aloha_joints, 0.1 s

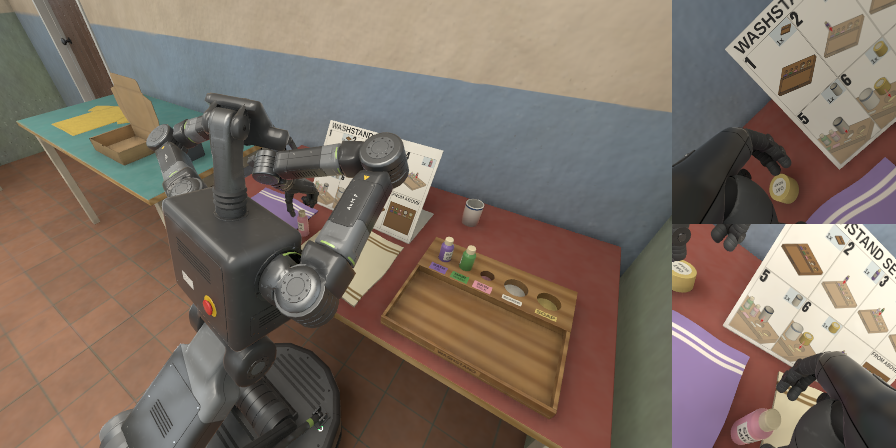R joints 127 -7 -90 115 80 -95 121, 338 122 108, 0 0 -100, 100 0 0, 54, tips 15 13 124, 24 82 125, 6 81 125, -10 40 66, -21 39 60. L joints 121 78 -79 132 83 -88 54, 418 296 168, 0 0 -100, -100 0 0, 57, tips 15 -11 124, 24 -83 125, 6 -83 126, -10 -40 66, -22 -39 59. Torso joints 158. Base. Camera -154 -526 707, 54 55 -64, 70 -72 -2
[2.120, 1.362, -1.387, 2.303, 1.451, -1.534, 0.935, 0.59, 0.015, -0.011, 0.124, 0.024, -0.083, 0.125, 0.006, -0.083, 0.126, -0.010, -0.040, 0.066, -0.022, -0.039, 0.059, 2.221, -0.119, -1.576, 2.003, 1.394, -1.666, 2.116, 0.56, 0.015, 0.013, 0.124, 0.024, 0.082, 0.125, 0.006, 0.081, 0.125, -0.010, 0.040, 0.066, -0.021, 0.039, 0.060, 0.158, 0.000, 0.000, 0.000]

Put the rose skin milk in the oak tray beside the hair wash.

[2.120, 1.362, -1.386, 2.303, 1.452, -1.534, 0.935, 0.59, 0.015, -0.011, 0.124, 0.024, -0.083, 0.125, 0.006, -0.082, 0.126, -0.010, -0.040, 0.065, -0.021, -0.040, 0.059, 2.176, -0.140, -1.637, 2.021, 1.334, -1.643, 2.162, 0.48, 0.015, 0.017, 0.124, 0.024, 0.077, 0.125, 0.006, 0.076, 0.125, -0.010, 0.040, 0.066, -0.020, 0.039, 0.060, 0.158, 0.000, 0.000, 0.000]
